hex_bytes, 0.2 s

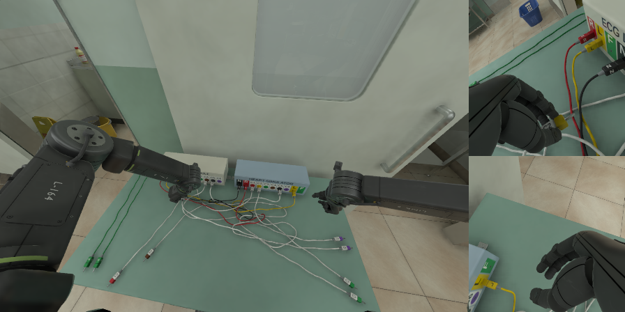R 311 523 296, -35 80 49, 84 50 -22, 19, tips 13 23 104, 20 55 106, 5 55 105, -8 34 55, -18 33 50. L -230 618 362, 10 98 16, 99 -11 4, 8, tips 12 -28 104, 20 -48 106, 5 -49 105, -8 -35 47, -18 -35 43. Base. Camera 695, 0 71 70, 100 0 0

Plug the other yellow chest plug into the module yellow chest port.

800800800800800800C3280080080080080080080080080080080080080080080088E80088B7B37E592CFFF800800800800800800800800800800800800800800800800800800
